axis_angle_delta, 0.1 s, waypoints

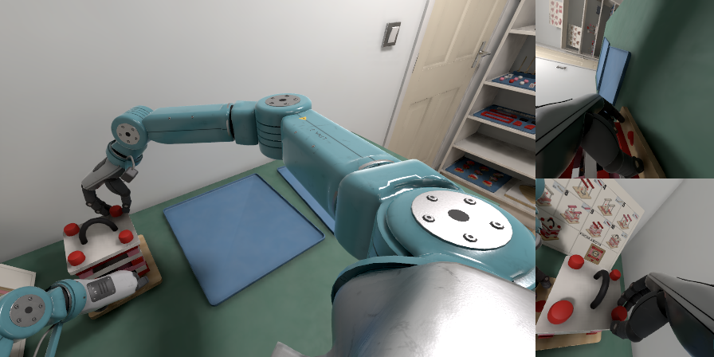R 641 -262 147, 0 -1 -100, 84 55 0, 27, tips 15 26 124, 23 67 125, 6 68 125. L 540 -167 23, 46 -22 -86, 40 92 -2, 47, tips 10 -5 123, 13 -89 125, 6 -43 73. Base. Head -59 37. Camera 118 -74 560, 41 -68 -60, -86 -52 0

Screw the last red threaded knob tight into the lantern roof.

right position: 0.2 0.0 -0.1; rotation: 0.01 0.01 1.00 25.4; gripper: 1.9; thumb: 0.0 0.4 0.0; index: 0.1 -0.3 0.1; middle: 0.0 -0.5 0.0
left position: -0.2 0.3 -1.0; rotation: 0.74 0.67 -0.06 1.1; gripper: 4.6; thumb: 0.5 -0.1 0.1; index: 0.3 0.2 0.0; middle: 0.0 0.0 -0.1
base: 0.0 0.0 0.0
head: 0.2 0.0
